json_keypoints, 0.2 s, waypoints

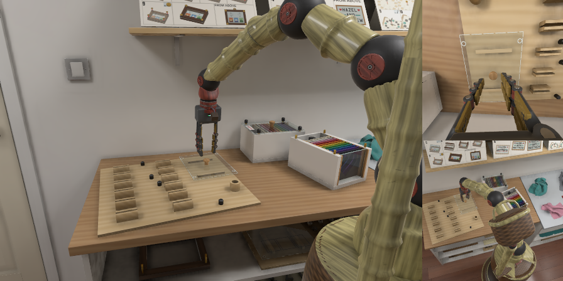R 720 90 92, 10 -2 -99, 17 99 0, 43. Base. Camera -204 584 487, 83 -46 -32, -48 -87 0
{"arm": {"points": [708.5, 92.1, 211.6, 715.2, 58.7, 92.2, 725.8, 121.3, 92.2]}, "base": [0.0, 0.0, 0.000]}

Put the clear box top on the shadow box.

{"arm": {"points": [708.4, 91.8, 211.3, 715.0, 58.4, 91.9, 725.6, 121.0, 91.9]}, "base": [0.3, 0.0, 0.000]}
